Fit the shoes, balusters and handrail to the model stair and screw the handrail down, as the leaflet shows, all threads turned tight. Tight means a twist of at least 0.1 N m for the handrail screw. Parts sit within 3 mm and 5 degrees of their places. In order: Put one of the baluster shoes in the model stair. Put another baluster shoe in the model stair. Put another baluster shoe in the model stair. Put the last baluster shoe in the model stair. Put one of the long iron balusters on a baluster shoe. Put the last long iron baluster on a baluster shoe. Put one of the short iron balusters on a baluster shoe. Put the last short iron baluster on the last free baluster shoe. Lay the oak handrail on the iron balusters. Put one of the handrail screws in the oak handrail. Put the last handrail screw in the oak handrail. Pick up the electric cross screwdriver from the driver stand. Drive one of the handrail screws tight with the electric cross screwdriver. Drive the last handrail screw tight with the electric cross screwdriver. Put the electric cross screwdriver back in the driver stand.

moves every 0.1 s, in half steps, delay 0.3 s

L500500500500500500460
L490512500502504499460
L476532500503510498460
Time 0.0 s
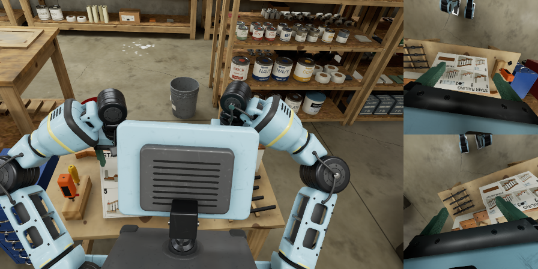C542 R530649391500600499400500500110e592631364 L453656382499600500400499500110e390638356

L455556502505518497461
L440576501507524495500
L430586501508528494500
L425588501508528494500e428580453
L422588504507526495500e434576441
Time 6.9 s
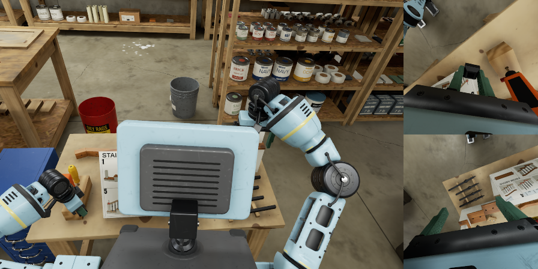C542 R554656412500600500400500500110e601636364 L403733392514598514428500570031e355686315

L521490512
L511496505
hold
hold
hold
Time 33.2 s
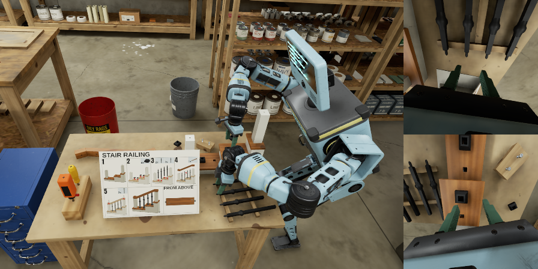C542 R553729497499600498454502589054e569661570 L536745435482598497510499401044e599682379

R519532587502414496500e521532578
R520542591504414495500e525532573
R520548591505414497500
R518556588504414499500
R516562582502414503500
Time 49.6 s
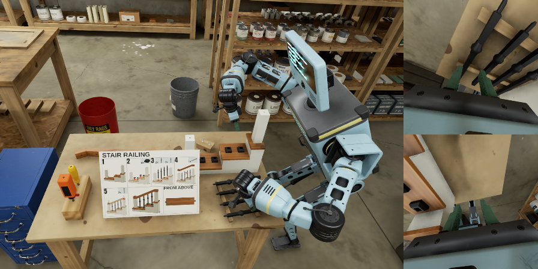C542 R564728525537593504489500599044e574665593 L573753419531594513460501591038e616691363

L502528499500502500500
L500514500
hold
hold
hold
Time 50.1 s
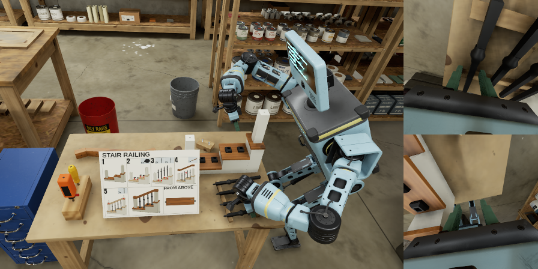C542 R564728525537593504489500599044e574665593 L576762417533594508476500597038e616695364

hold
hold
hold
L496506501
L492512503500502500500
L494510502
L498504501500500500462
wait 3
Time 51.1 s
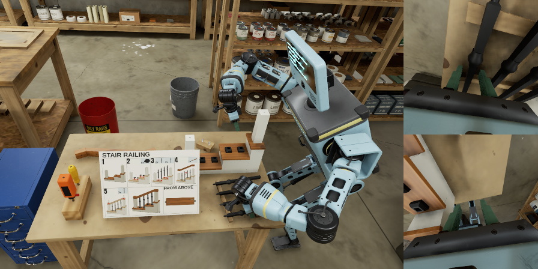C542 R564728525537593504489500599044e574665593 L575764418533594508476500597038e615696365

hold
hold
L500496500
L498472501500496500500e502484499
L496446505499488498500e499470498
L488438521496462491500
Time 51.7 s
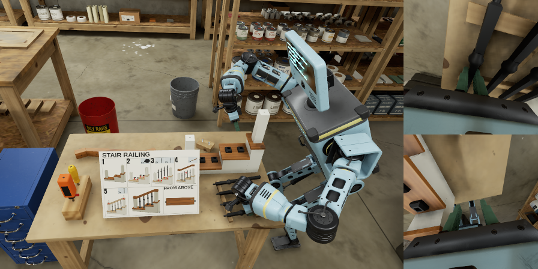C542 R564728525537593504489500599044e574665593 L575764418533594508476500597012e615696365

L481442535493434483500
L476446542491422480500
L475454544491418480500
L475458544489418478500e482482513
L472458544489418478500e485480510
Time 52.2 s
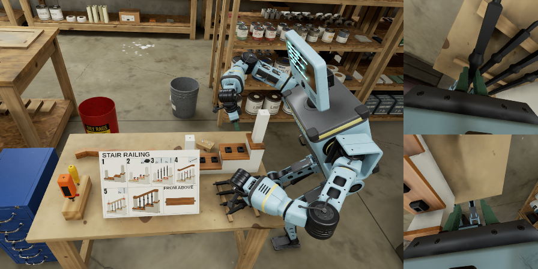C542 R564728525537593504489500599044e574665593 L572751423537591517444507582012e613691366

L471460545491418477500e488482511
L472460547492420474500e488484511
L470462548492420471500e485484513
L470466551494422467500e485488513
L468464552497422465500e485486513
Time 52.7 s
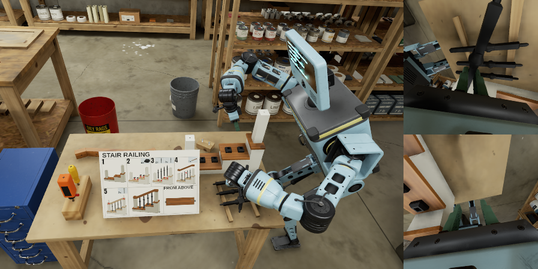C542 R564727525537593504489500599044e574665593 L565740436535586537406530519012e609687369

L469466554498424462500e483488514
L468468555501426460500e485494513
L465468559504428458500e483490517
L465470559506428457500
L465472559506430457500
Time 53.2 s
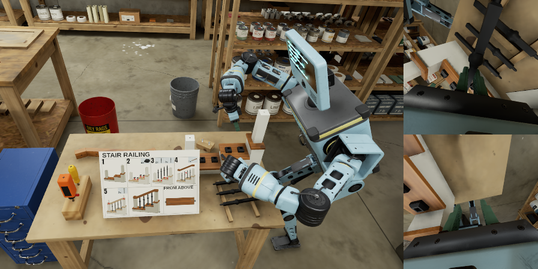C542 R564728525537593504489500599044e574665593 L557731450528578556432557454012e605683373

L467476557508432453500
L468474555510434449500e486490515
L471476552511438443500e486502515
L473476548512440440500e488522511
L475476547515444438500e486532515
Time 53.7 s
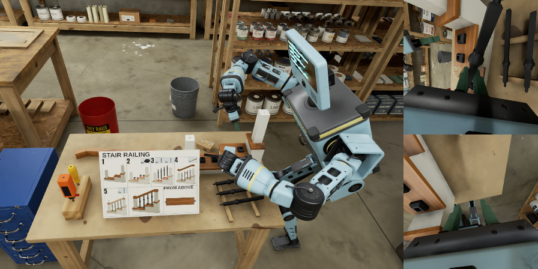C542 R564728525537593504489500599044e574665593 L548724466515566574502575434012e601682377

L475478544518446436500e489534512
L477476543520448435500e491534511
L480482541519450433500e492538510
L479478539520452435500e496532508
L479482537519454437500e496524508
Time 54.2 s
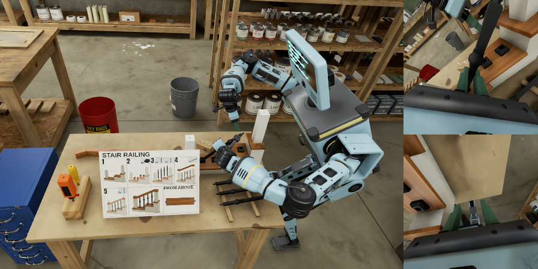C542 R564728525537593504489500599044e574665593 L541718480506550587573557462012e597686381

L482486530516460447500e496522508
L485492523513470459500
L493504515509482474500
L499514506504492488500
L500510500
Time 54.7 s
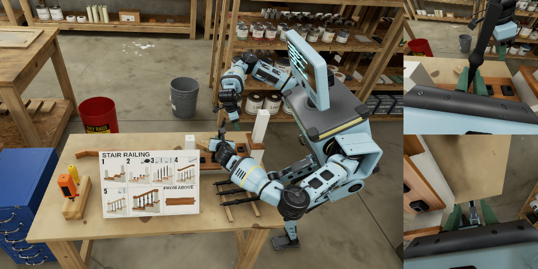C542 R564728525537593504489500599044e574665593 L535713489493536593600509504012e595694384

hold
L500498500
hold
hold
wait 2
L501508502503500500500
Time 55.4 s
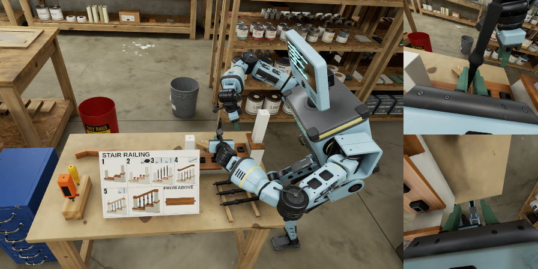C542 R564728525537593504489500599044e574665593 L535716491490535593599500510012e595696384

L501516502504500499500
L501520502
L500518500
L500518500
L500518500
L501518502
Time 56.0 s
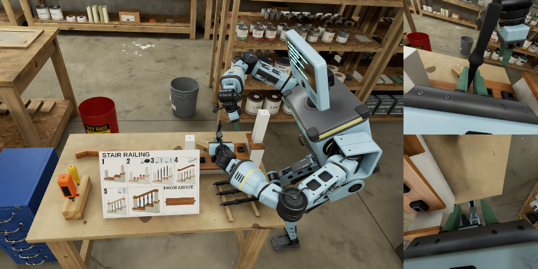C542 R564728525537593504489500599044e574665593 L535719491491533594599500510012e595698384

L500518500
L500522500
L500524500
L500518500
L502512499
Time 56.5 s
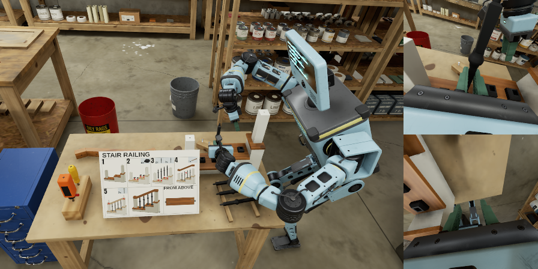C542 R564728525537593504489500599044e574665593 L535724491491533594599500510012e596702385

L502506499
hold
hold
L500498500500500500500
hold
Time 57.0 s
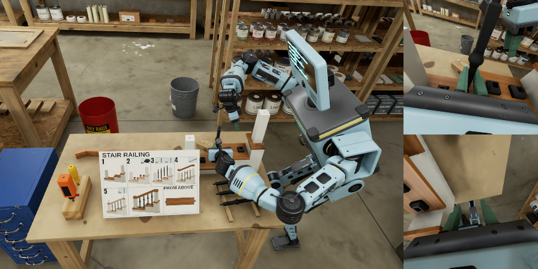C542 R564728525537593504489500599044e574665593 L535728491490532594599500510012e596705385

hold
hold
L500500500500500500520
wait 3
L503498490
L506494467498504504500
L510490449496512515506
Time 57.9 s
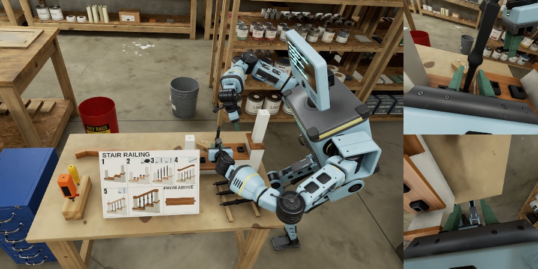C542 R564728525537593504489500599044e574665593 L535728491490532594599500510032e596705385

L519492450489530537500
L524498461482544554500
L522502472481550563500e496488501
L521506478482550564500
L519508479482552564500
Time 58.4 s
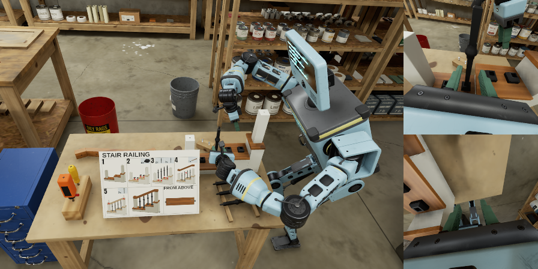C542 R564728525537593504489500599044e574665593 L537726482496535594599514499038e599705381

L519510479482554564500
L519512479483554563500
L518516480485556562500e495488503
L517520478485558559500e493488505
L515524480487560558500e496496505
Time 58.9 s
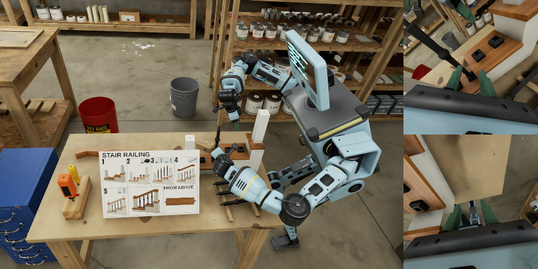C542 R564728525537593504489500599044e574665593 L543728475512553584563562452038e598703382

L515526480487562558500e498494501
L515526480487562558500
L512526479487560558500
L512526479490562559500
L513526481495568555500
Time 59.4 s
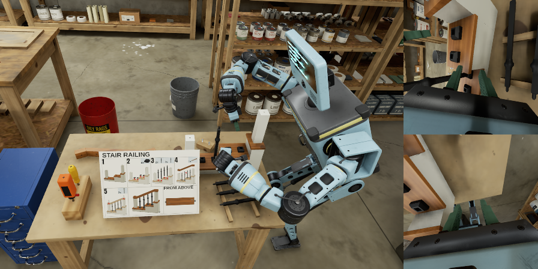C542 R564728525537593504489500599044e574665593 L547734470518571568488570430038e597701383

L514524485497572551500
L518524490502576545500e505506497
L521522492507580537500
L523520494511582529500
L522520497513582522500
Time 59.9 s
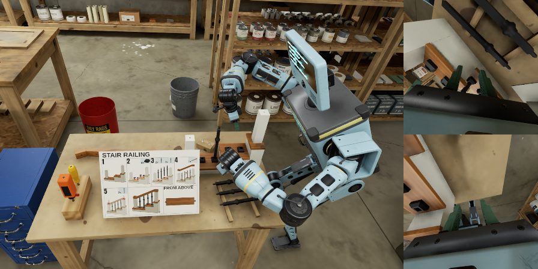C542 R564728525537593504489500599044e574665593 L550741464513584553420541456038e599702381

L523518498514582517500
L524516500514580512500e479506529
L526516499513580508500
L524516500513580505500
L523520498512578504500
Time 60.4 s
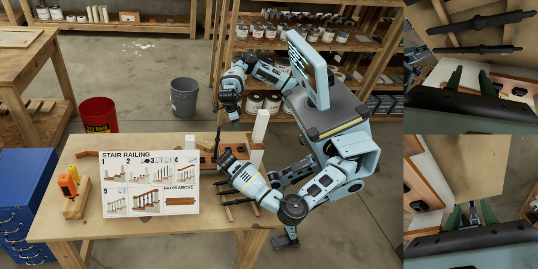C542 R564728525537593504489500599044e574665593 L556746463530583547406517530038e597707385

L520522498512570504500
L515522497510558503500e483502532
L512528496507546503500e485490523
L509536499507534503500e488494518
L506540498504522502500e495504513
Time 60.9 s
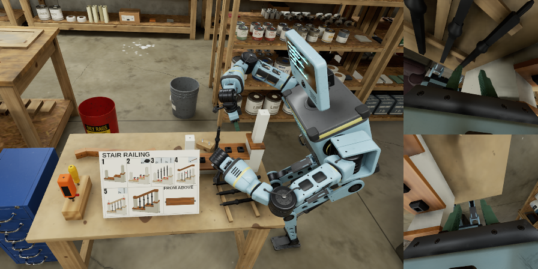C542 R564728525537593504489500599044e574665593 L563752462554580525454504589038e591709397

L502536499
L500524500
L500512500500500500500
hold
hold
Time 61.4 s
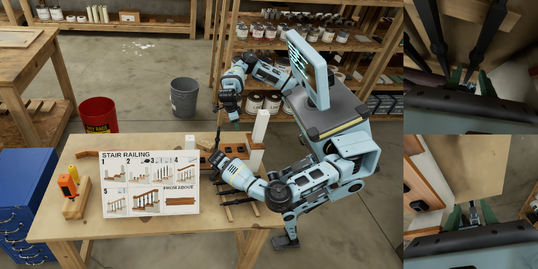C542 R564728525537593504489500599044e574665593 L565760462557581515475500597038e589709400

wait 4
L500506500
L498510501501500502500
L498508501
L499502498498500501462
hold
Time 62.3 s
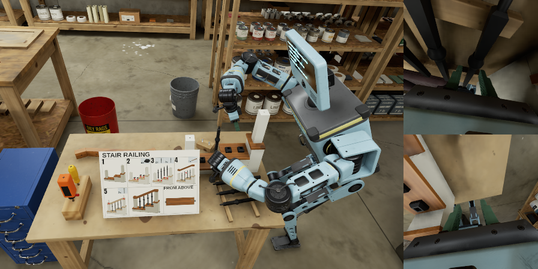C542 R564728525537593504489500599044e574665593 L565762462557581515475500597038e589710400

L500500500
hold
hold
hold
L500496500
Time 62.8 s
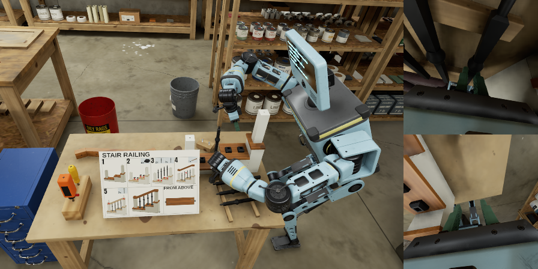C542 R564728525537593504489500599044e574665593 L565763462557581514475500597012e589711400

L500472500
L496440498500496500500
L486412483493488505500e497452478
L473394465487478509500e497422468
L466384458485472513500e502408464
L463384458483468514500e509412467
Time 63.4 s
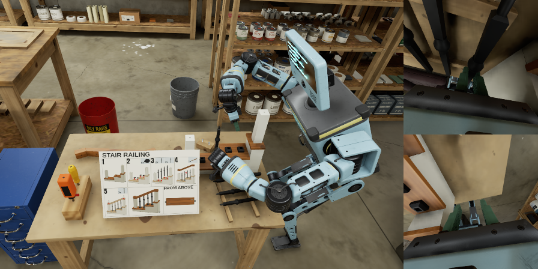C542 R564728525537593504489500599044e574665593 L564755461556581515473501596013e589708399

L465384461484466512500e510410476
L468382469486460505500e508412490
L476378487491450494500e504424502
L483378507496440483500e501442509
L492390527502436472500e496462512
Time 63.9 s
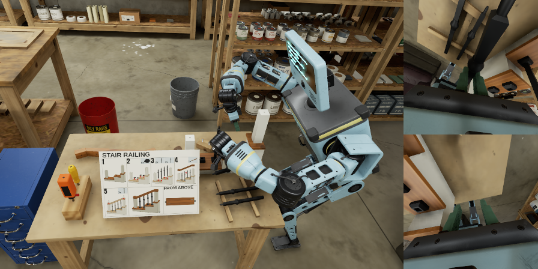C542 R564728525537593504489500599044e574665593 L554721450541590517442511581013e591681390

Re500502500 L500402542509436464500e500472510
L505416553513438464500e501486502
L508428556515440462500
L507434559517440461500
L505440560518442460500
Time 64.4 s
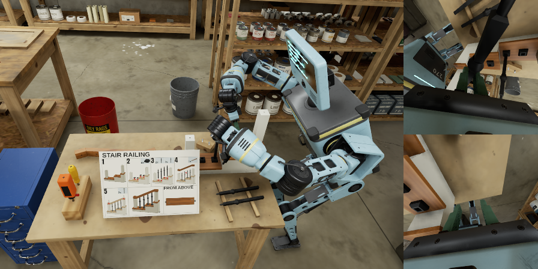C542 R564728525538593504489500599044e574665593 L553693458545577545412530537013e591671392

L507440561521444461500e513524474
L505444560520444462500e510542476
L503444559520442462500e510550476
L501440558520442462500e516534474
L504452554519442457500e521514471
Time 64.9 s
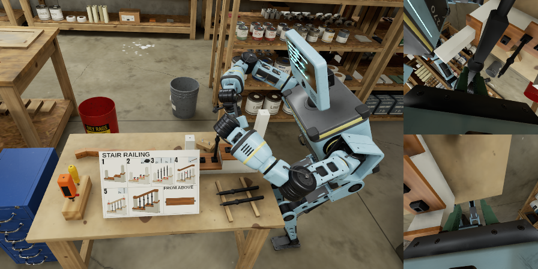C542 R564728525538593504489500599044e574665593 L555678472537554576417556500013e593673388

L504458551518442456500e525490470
L504474544513444449500e528472470
L507486537510446444500
L508502529508446438500
L511512522506450435500
